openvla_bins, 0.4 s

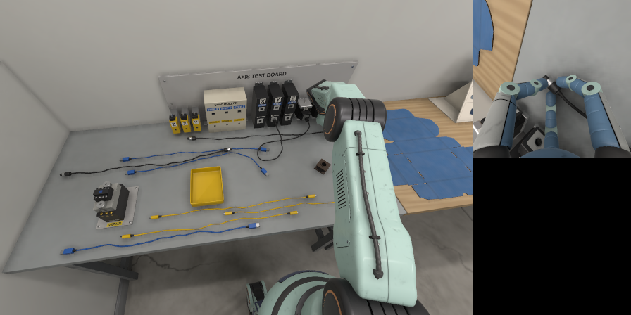R 448 -123 924, 53 49 69, -85 32 43, 19, tips 0 -16 144, 16 7 146, -17 7 146. Base. Head -8 54. Camera 1542, 0 -59 -81

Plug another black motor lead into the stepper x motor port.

128 128 128 128 128 128 68 128 122 129 132 131 128 125 132 128 128 128 128 128 128
